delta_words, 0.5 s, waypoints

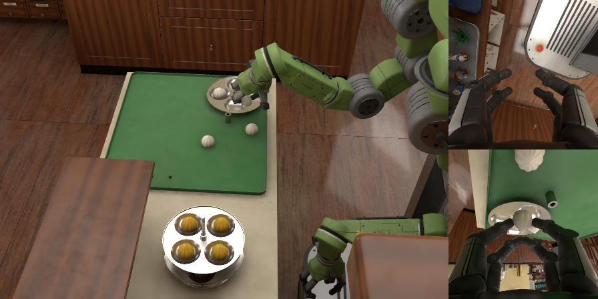R 65 982 1223, -23 82 52, -92 -1 -39, 28, tips 19 -22 146, 18 22 146, -18 4 146, -18 -8 146. L 279 1329 782, 0 100 0, 97 0 22, 39, tips 18 27 147, 18 -27 147, -18 -27 147, -18 27 147. Base. Camera 1889, 0 71 71, 100 -1 0

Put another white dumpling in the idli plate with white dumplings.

R right 24 down 3 away 81 tipaway 1 cw 4 close 15t500504499i500494498m500492496r500508497 L right 0 open 1t500500500i500499500m500499500r500500500 B500500500
